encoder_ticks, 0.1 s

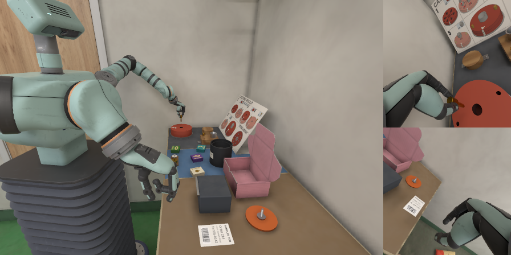R joints 86 94 -81 119 91 -65 71, 476 -326 264, 0 0 -100, 100 1 0, 11, tips 12 23 104, 13 56 105, 5 37 62. L joints 54 112 -87 109 64 -45 101, 357 600 134, 0 0 -100, -67 -74 0, 3, tips 13 -27 104, 13 -48 105, 5 -38 53. Torso joints 317. Base. Camera 565 -588 509, -10 93 -36, 99 11 0
3028,3115,1126,3399,3083,1306,2853,11,12,23,104,13,56,105,5,37,62,2664,3327,1061,3284,2773,1533,3198,3,13,-27,104,13,-48,105,5,-38,53,317,0,0,2048

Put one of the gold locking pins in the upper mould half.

3028,3114,1126,3397,3083,1305,2853,11,13,22,104,13,56,105,5,37,62,2631,3350,1037,3271,2741,1577,3226,0,14,-41,99,16,-34,100,5,-37,54,317,0,0,2048
